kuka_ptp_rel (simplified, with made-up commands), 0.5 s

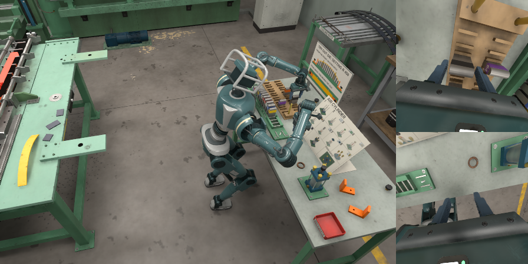R joints 154 73 -115 120 -55 113 -130, 291 -321 1091, -1 0 -100, 0 -100 0, 54. L joints 111 23 -114 72 -68 82 -48, 557 148 931, 0 1 -100, -100 1 0, 64. Torso joints 305. Base. Camera -487 -1217 2229, 14 67 -73, 98 -22 -1

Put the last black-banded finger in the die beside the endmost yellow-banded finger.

L: PTP_REL {A1 -1.14, A2 0.22, A3 -0.22, A4 0.31, A5 -0.59, A6 -1.20, A7 0.10}
